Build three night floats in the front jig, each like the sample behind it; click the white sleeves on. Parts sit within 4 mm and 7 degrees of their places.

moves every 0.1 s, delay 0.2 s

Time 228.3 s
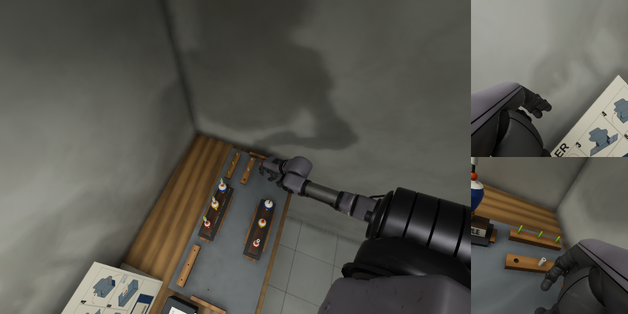C560 R535725357493600495438500578011t515528624i522564625m505544573r489540566l473538559e602639284 L391648208500600500581500441096t515512623i526395624m505394625r484394622l460398603e460646148 E446560

R496515545505514498500t500501500i500499500m500500501r500501500l500500501
R497513534504511498500i500504501r500500502
R497512524502508498500
R498507512m500500501
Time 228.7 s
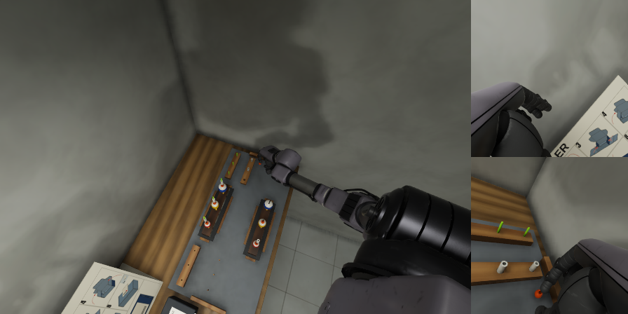C560 R534732378496600502456496590009t515529624i522563625m505544574r489540565l473538559e581646292 L391648208500600500581500441096t515512623i526395624m505394625r484394622l460398603e460646148 E446560

R499502504501501499500
hold
hold
hold
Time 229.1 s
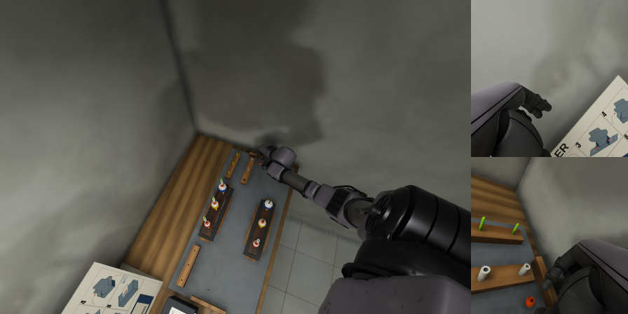C560 R534734381497600503459496591011t515528624i522565626m505544574r489540566l473538560e577647294 L391648208500600500581500441096t515512623i526395624m505394625r484394622l460398603e460646148 E446560

hold
R497505498
R493509497
R494512498
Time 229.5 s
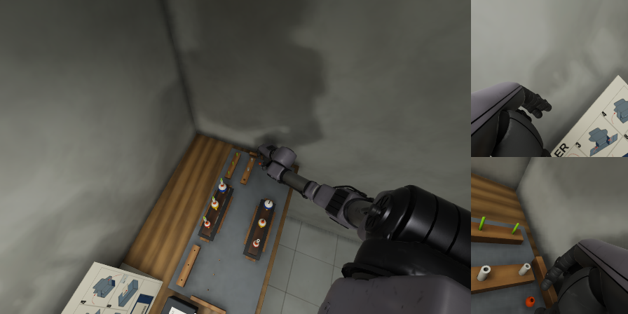C560 R533735381497600503459496591011t515528624i522565626m505544574r489540566l473538560e576647294 L391648208500600500581500441096t515512623i526395624m505394625r484394622l460398603e460646148 E446560

R498512499
R500507500
hold
hold
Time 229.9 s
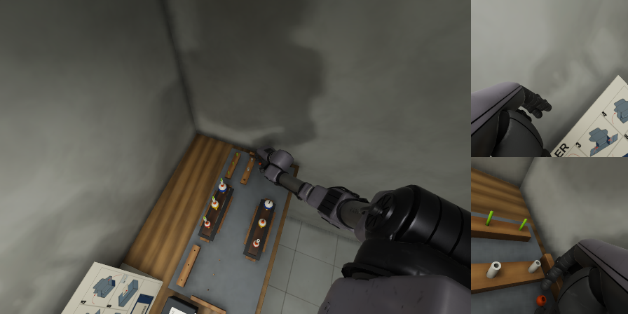C560 R532739380497600503459496591012t515528624i522565626m505544574r489540566l473538560e572648294 L391648208500600500581500441096t515512623i526395624m505394625r484394622l460398603e460646148 E446560

Rt500502500i500497500
Rt500505500i499494500
Ri499493500
Rt500506500i499493500
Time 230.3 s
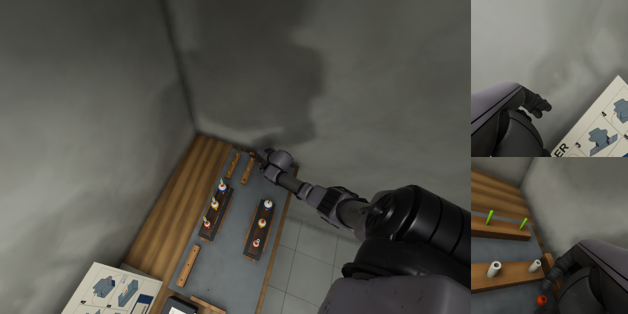C560 R532739380497600503459496591011t515528624i522564626m505544574r489540566l473538560e571648294 L391648208500600500581500441096t515512623i526395624m505394625r484394622l460398603e460646148 E446560

Rt500506500i499493500
Rt500506500i499493500
Rt500507499i499493499
Rt501504499i500496499
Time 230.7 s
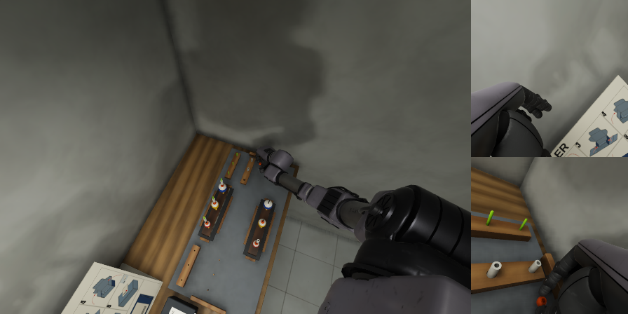C560 R531739380497600503459496591004t514531625i521555627m505544574r489540566l473538560e571648294 L391648208500600500581500441096t515512623i526395624m505394625r484394622l460398603e460646148 E446560

Rt501508498i499493497m500500498r500500499l500500499
Rt501509498i499492497m500500497r500500497l500500497
Rt501510497
Rm500500497r500500497
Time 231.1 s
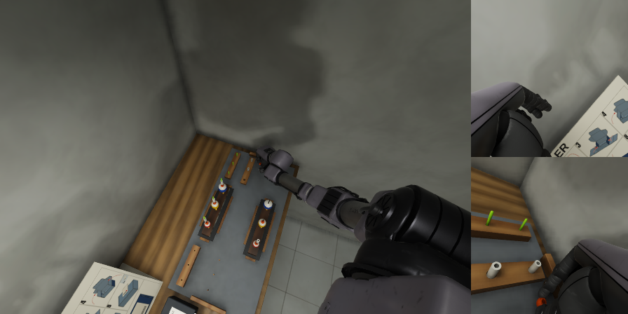C560 R531739380497600503459496591002t514531625i521553626m505544573r489540565l473538559e571648294 L391648208500600500581500441096t515512623i526395624m505394625r484394622l460398603e460646148 E446560

Rm500500497r500500497l500500498
hold
Rt502509498i499492497m500500497r500500497l500500498
R501500500
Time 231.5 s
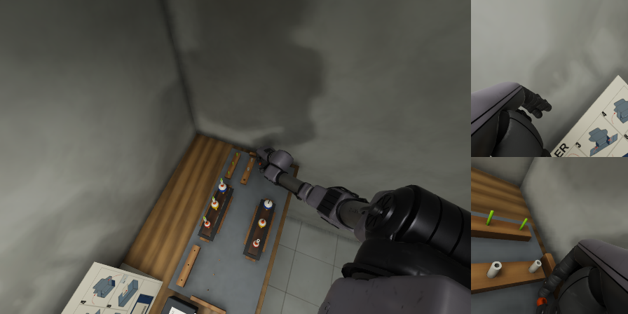C560 R531739380497600503459496591001t514532625i521554626m505544570r489540562l473538556e571648294 L391648208500600500581500441096t515512623i526395624m505394625r484394622l460398603e460646148 E446560

R501493500
R501484499m500500499r500501499l500501499
R501472497
R501463493500499500500
R501459482500497500500
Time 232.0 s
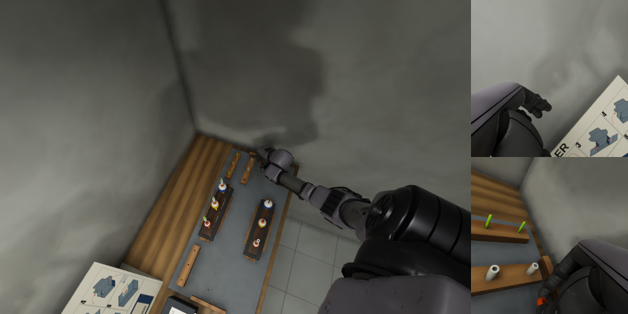C560 R532734380497600503459496591001t514533625i521554626m505544567r488541559l473538554e578647293 L391648208500600500581500441096t515512623i526395624m505394625r484394622l460398603e460646148 E446560

R501460471500495500500
R502464461500494500500
R502471457499494501500
R502475453499494501500
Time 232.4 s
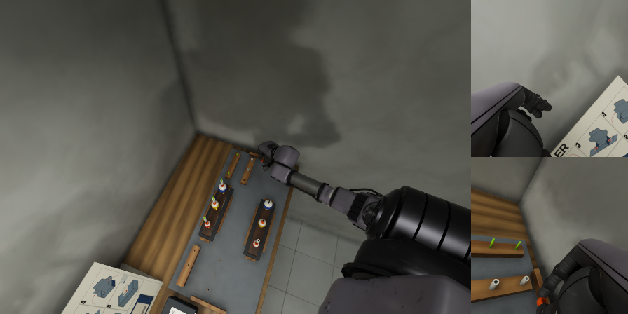C560 R532719373497600504456495590001t514533625i521554626m505544567r488541559l473539554e592643289 L391648208500600500581500441096t515512623i526395624m505394625r484394622l460398603e460646148 E446560

R502477451499494500500
R502480450499493500500
R502482450499493500500
R503484449499493500500
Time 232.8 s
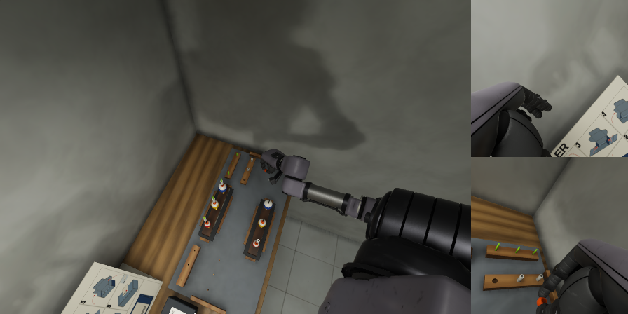C560 R533706350497600504447495585001t514533625i521554626m505544567r488541559l473539554e610635278 L391648208500600500581500441096t515512623i526395624m505394625r484394622l460398603e460646148 E446560

R503487450499494500500
R502491457499495500500
R501495468499496500500
R500498484
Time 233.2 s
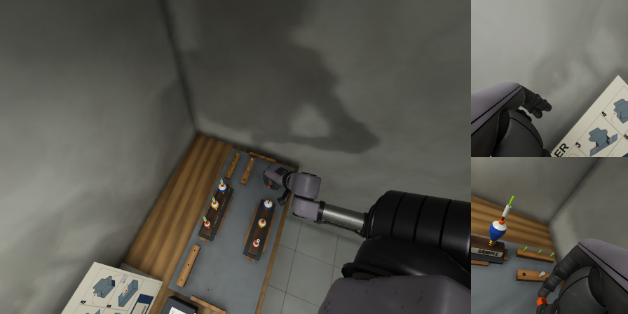C560 R534700332497600503440495580001t514533625i521554626m505544567r488541559l473539554e616632267 L391648208500600500581500441096t515512623i526395624m505394625r484394622l460398603e460646148 E446560

R500499494
hold
hold
hold
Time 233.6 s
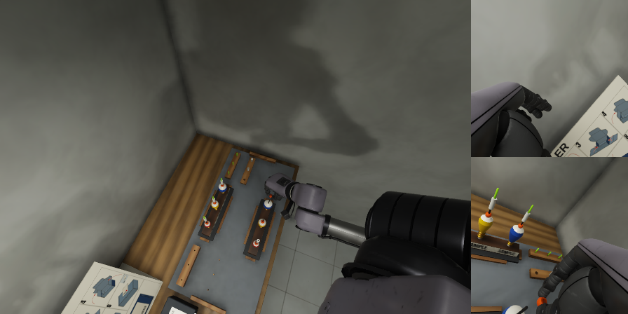C560 R534698323497600503438496578001t514533625i521554626m505544567r488541559l473539554e616631258 L391648208500600500581500441096t515512623i526395624m505394625r484394622l460398603e460646148 E446560

hold
R499501496500499501500
R497502492
R497503491500500500500
R498503495
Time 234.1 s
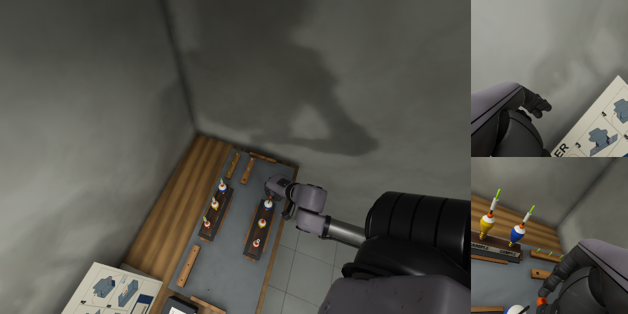C560 R534699321496600503437496577001t514533625i521554626m505544567r488541559l473539554e616632256 L391648208500600500581500441096t515512623i526395624m505394625r484394622l460398603e460646148 E446560

R500503498
R500504500
R500507500
R500511500
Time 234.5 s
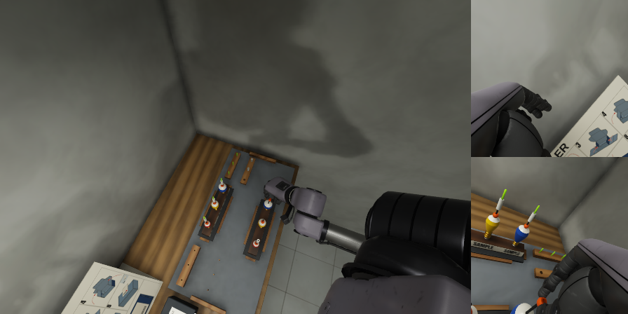C560 R533700320496600503437496578001t514533625i521554626m505544567r488541559l473539554e614633253 L391648208500600500581500441096t515512623i526395624m505394625r484394622l460398603e460646148 E446560

R501519501
R502525502
R502519501
hold
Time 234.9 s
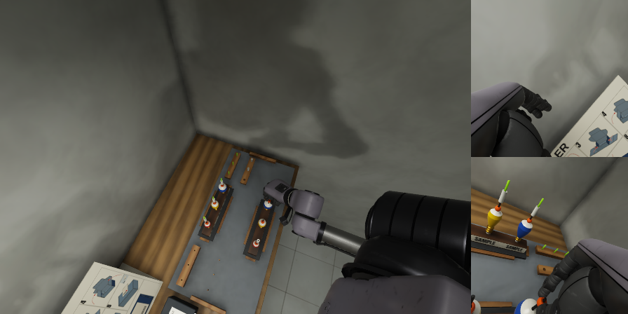C560 R534708320496600503437496578001t514533625i521554626m505544567r488541559l473539554e611635252 L391648208500600500581500441096t515512623i526395624m505394625r484394622l460398603e460646148 E446560

hold
hold
Rt502506499i499493498
Rt501502499i500498499
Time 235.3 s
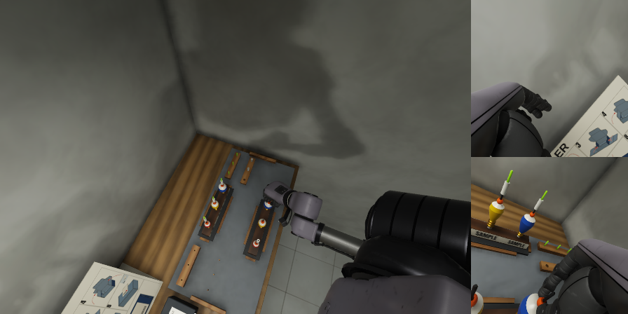C560 R534709320496600503437496578001t514533625i521554626m505544567r488541559l473539554e610636251 L391648208500600500581500441096t515512623i526395624m505394625r484394622l460398603e460646148 E446560

Rt500499500i500500499
Ri500501500
Rt500499500i500501500
Ri500501500
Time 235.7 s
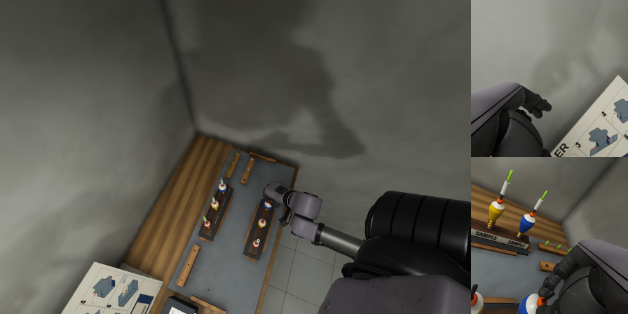C560 R534709320496600503437496578003t514531625i521555626m505544567r488541559l473539554e610636251 L391648208500600500581500441096t515512623i526395624m505394625r484394622l460398603e460646148 E446560

Rt500497500i500503500
Rt501495500i501508500m500500502r500499502l500499502
Ri501508500m500500505r500499504l500499504
Rt501498499m500500506r500499505l500499504
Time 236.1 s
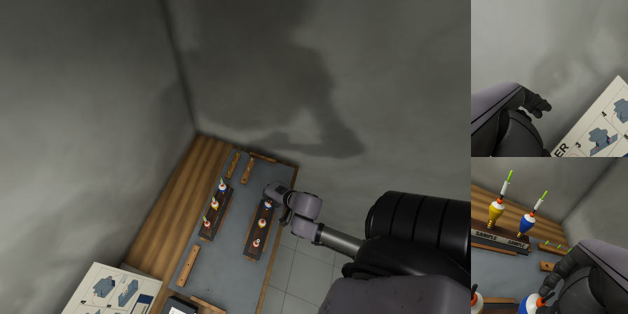C560 R534709320496600503437496578008t514529625i521558626m505544567r488541559l473539554e610636252 L391648208500600500581500441096t515512623i526395624m505394625r484394622l460398603e460646148 E446560

Rt500501499i500502499r500500505l500500503
Rt500502500m500500503l500500502
R501500501t500503500r500500502
R506498507500499500500
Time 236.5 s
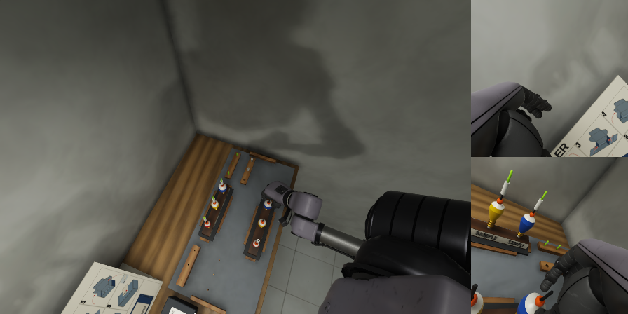C560 R534709320496600503437496578012t515527624i522564626m505544573r489540564l473538558e610636252 L391648208500600500581500441096t515512623i526395624m505394625r484394622l460398603e460646148 E446560

R510497514500497500500
R503499522500496500500
R491501527501496500500
R484502528501496501500
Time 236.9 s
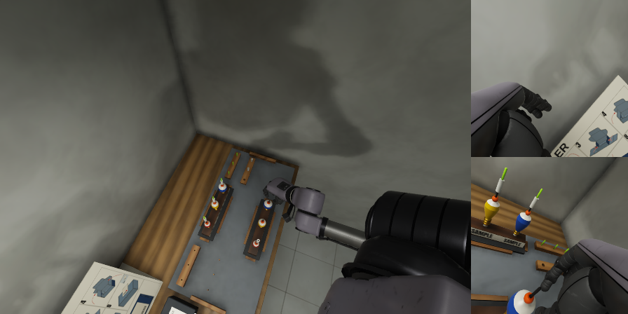C560 R536709324496600502435496576009t515529624i522564625m505544574r489540566l473538559e614633257 L391648208500600500581500441096t515512623i526395624m505394625r484394622l460398603e460646148 E446560

R486501525500496501500
R492501514500498500500
R497500505
hold
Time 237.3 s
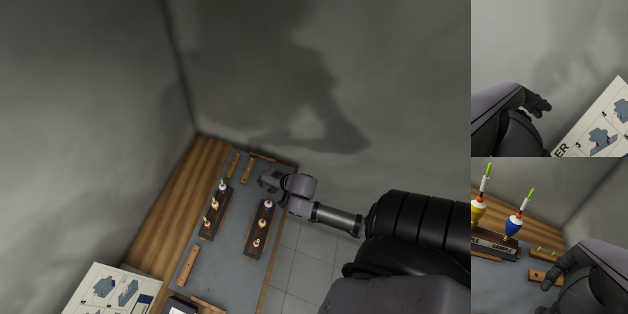C560 R531709336495600503431495572009t515529624i522564625m505544574r489540566l473538559e610636269 L391648209500600500581500441096t515512623i526395624m505394625r484394622l460398603e460646148 E446560

hold
hold
Rt500496501i501506502m500500504
Rt500483503i502520503m500505523
Rt500469501i503532501m500522542
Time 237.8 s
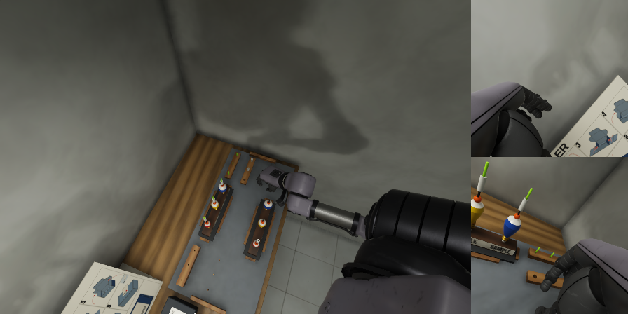C560 R531709336495600503431495572009t515529624i522564625m505544574r489540566l473538559e610636269 L391648208500600500581500441096t515512623i526395624m505394625r484394622l460398603e460646148 E446560

Rt500464498i503532498m500554545
Rt500473496i502523496m500553528
Ri501512497m500541510
Rm500519500
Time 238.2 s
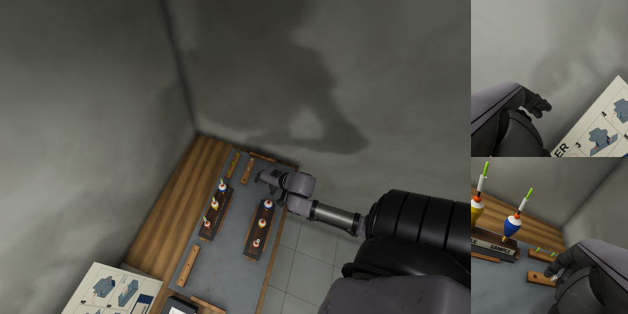C560 R531709336495600503431495572061t515502626i525594627m505564616r489540566l473538559e610636269 L391648208500600500581500441096t515512623i526395624m505394625r484394622l460398603e460646148 E446560

hold
hold
hold
hold
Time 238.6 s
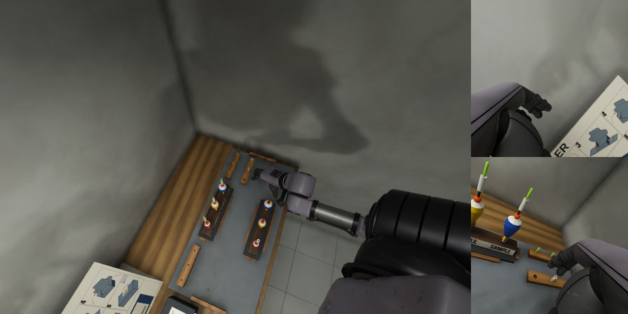C560 R531709336495600503431495572096t515488623i526606624m505606625r489540566l473538559e610636269 L391648208500600500581500441096t515512623i526395624m505394625r484394622l460398603e460646148 E446560

hold
R499498506500499500500t500507501i499495501m500496500
R498496513500498500500t500511501i499491501m500493500
R497498518501497500500t500513501i499489501m500490500
R497501518501497500500t500512500i499489500m500489500
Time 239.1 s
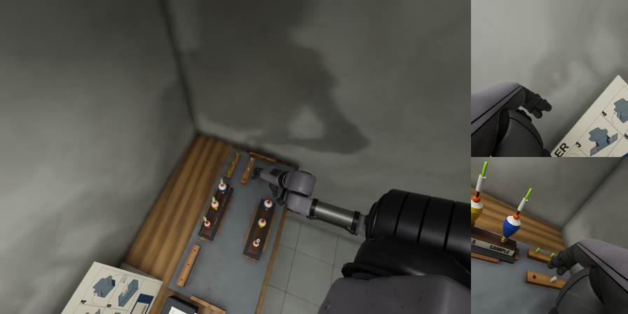C560 R530709338495600503430495571093t515494624i525600625m505603625r489540566l473538559e610636272 L391648208500600500581500441096t515512623i526395624m505394625r484394622l460398603e460646148 E446560

R497504518500497500500t500511500i499490500m500489500
R498506518500497500500t500511500i499489500m500489500
R497506519501497500500t500511500i499489500m500489500
R497506517501497501500t500512500i499489500m500489500
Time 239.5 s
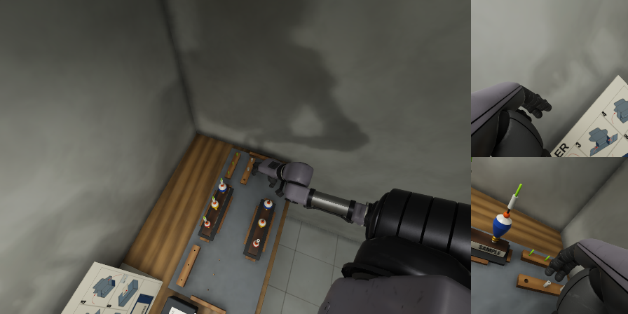C560 R529710345495600503427494568069t515506624i524589626m505591625r489540566l473538559e609636277 L391648208500600500581500441096t515512623i526395624m505394625r484394622l460398603e460646148 E446560

R497507517500497501500t500511500i499489500m500489500
R497508518500498500500t500510500i499489500m500489500
R497507517501498500500t500509500i499489500m500488500
R497508516501497500500t500508500i499494500m500489500
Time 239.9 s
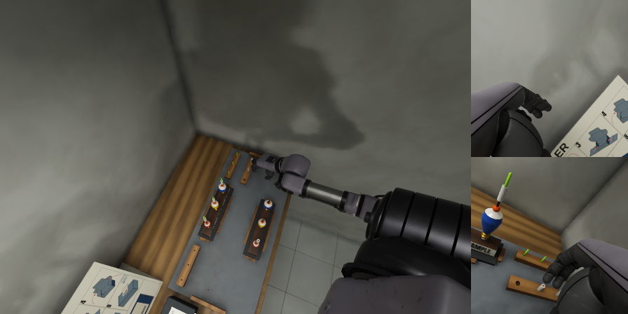C560 R528713353494600503424493565042t515520624i523575626m505578625r489540566l473538559e605637283 L391648208500600500581500441096t515512623i526395624m505394625r484394622l460398603e460646148 E446560

R498508517500497500500t500502500i500495500m500495500
R497508517500498500500t500503500m500496500
R498508517501498500500t500503499i500496499
R497508516501497500500t501500500i500499500m500499500
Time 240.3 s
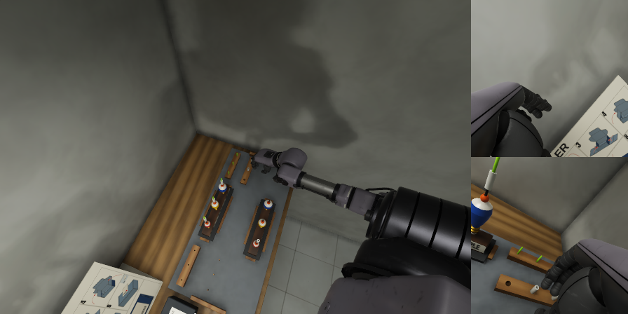C560 R527716360494600503422493562024t515527624i522566626m505567625r489540566l473538559e600639288 L391648208500600500581500441096t515512623i526395624m505394625r484394622l460398603e460646148 E446560

R497508517500497500500t500501500m500499500
R497508517500497500500i500501500
R498508517
R498508517501498500500
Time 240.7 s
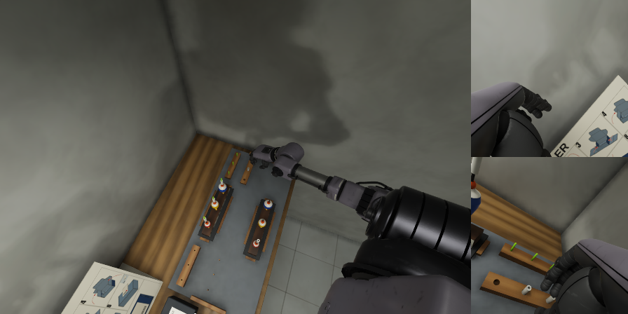C560 R525720368494600504419493558021t515528624i522565626m505565625r489540566l473538559e595640293 L391648208500600500581500441096t515512623i526395624m505394625r484394622l460398603e460646148 E446560

R497508517501497500500
R497507517500497500500
R497508517500497500500
R498509516
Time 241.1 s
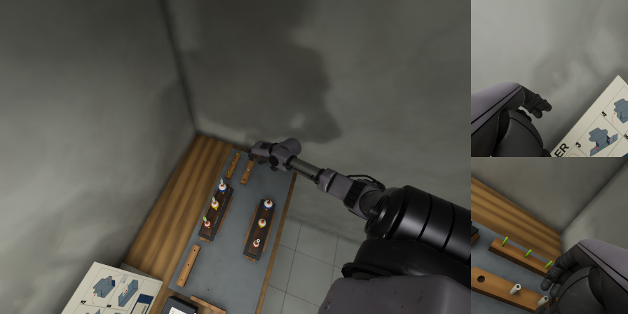C560 R524724375493600504417492555020t515529624i522565625m505564625r489540566l473538559e588641298 L391648208500600500581500441096t515512623i526395624m505394625r484394622l460398603e460646148 E446560

R498511514501498500500
R498512511500498500500
R499508506500499500500
R500502502
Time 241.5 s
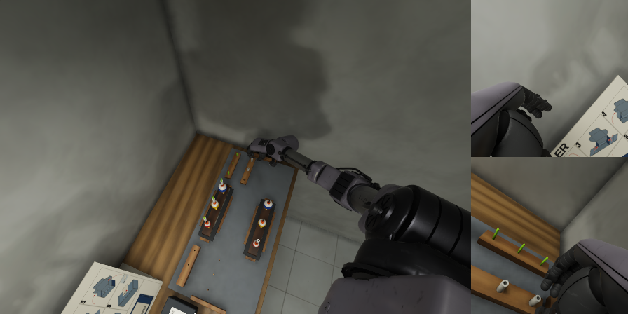C560 R523729382493600504415492552020t515529624i522565625m505564625r489540566l473538559e577641306 L391648208500600500581500441096t515512623i526395624m505394625r484394622l460398603e460646148 E446560

hold
hold
R495504500
R491510499
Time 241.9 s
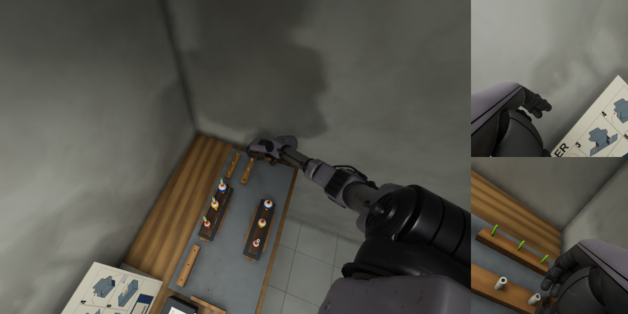C560 R523729382493600504415491552020t515529624i522565625m505564625r489540566l473538559e576641306 L391648208500600500581500441096t515512623i526395624m505394625r484394622l460398603e460646148 E446560

R492514498
R497515499
R500510500
R500504500
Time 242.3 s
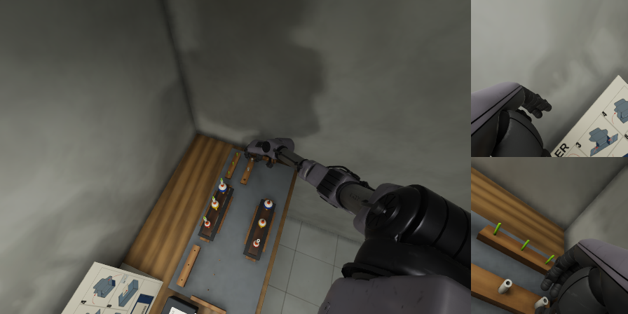C560 R521734382493600504415491552020t515529624i522565625m505564625r489540566l473538559e571642307 L391648208500600500581500441096t515512623i526395624m505394625r484394622l460398603e460646148 E446560

hold
Rt500501500i500499500m500498500
Rt500505500i500496500m500495500
hold
Rt500504500i500495500m500495500
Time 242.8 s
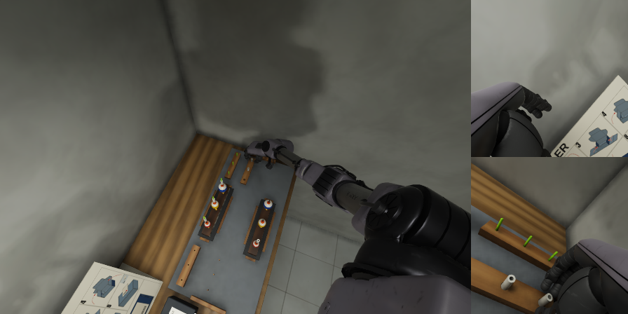C560 R521735382493600504415491552020t515529624i522565625m505564625r489540566l473538559e568641308 L391648208500600500581500441096t515512623i526395624m505394625r484394622l460398603e460646148 E446560

Rt500504500i500495500m500495500
Rt500504500i500495500m500495500
Rt500504500i500495500m500495500
Rt500504500i500495500m500495500
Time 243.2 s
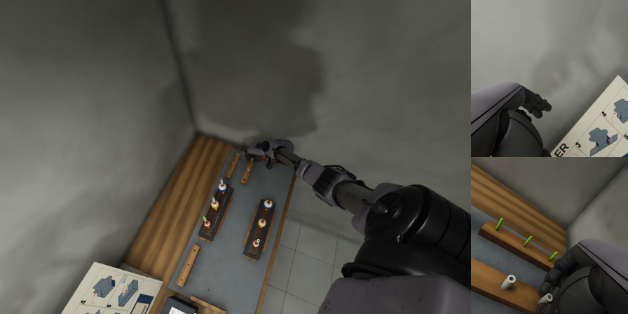C560 R521735382493600504415491552009t515534624i522559625m505558625r489540566l473538559e569641308 L391648208500600500581500441096t515512623i526395624m505394625r484394622l460398603e460646148 E446560

Rt500499500i499495500m500495500
Rt500504499i500498499m500499499
Rt501507497m500499498r500500497l500500498
hold
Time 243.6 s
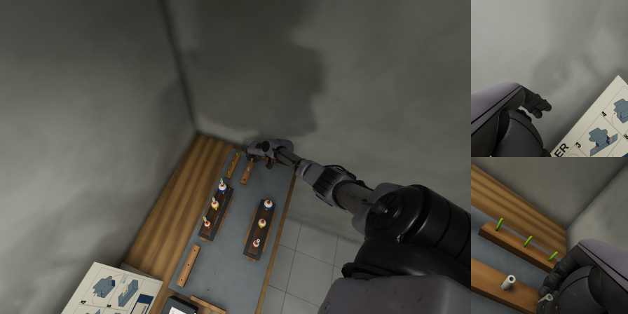C560 R521735382493600504415491552003t515536625i521555626m505553626r489540566l473538559e569641308 L391648208500600500581500441096t515512623i526395624m505394625r484394622l460398603e460646148 E446560

Rt501509498i500497499m500497499r500500497l500500497
Rt500506499i500495499m500496499r500500497
Rl500500498
hold
